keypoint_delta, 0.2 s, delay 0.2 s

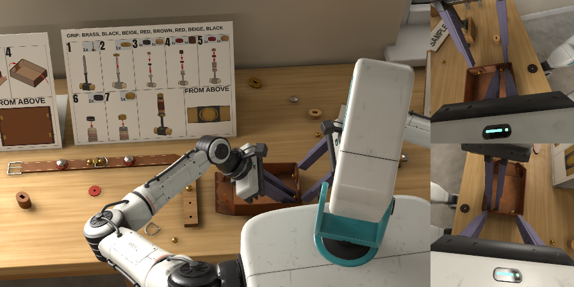R 194 1355 1000, -51 86 -1, -1 0 100, 84. L 155 1378 968, 70 72 0, 1 0 -100, 13. Base. Camera 1407, -1 77 64, 100 2 0

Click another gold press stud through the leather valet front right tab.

R496508499502501494502502503 L507501501502498514502498488 B500500500
